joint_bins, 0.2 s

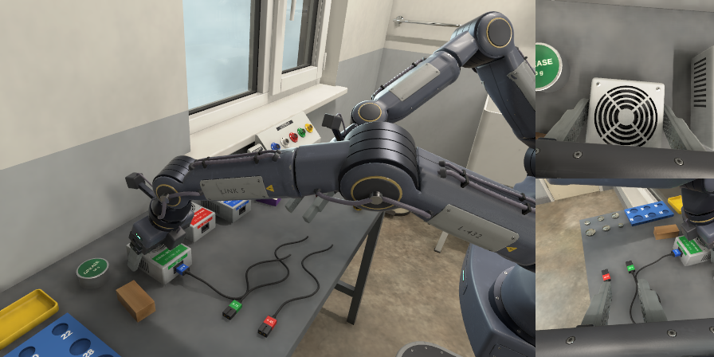R joints -31 54 14 83 33 16 107, 478 277 162, 18 80 -57, 97 -23 0, 32. L joints 18 63 0 39 -12 48 -19, 737 409 22, 44 -1 -90, -3 -100 0, 85. Torso joints 437. Camera 265 759 508, 45 -75 -48, -84 -54 6

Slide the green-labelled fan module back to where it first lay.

128 128 128 128 128 128 128 74 133 115 132 161 130 92 125 197 128
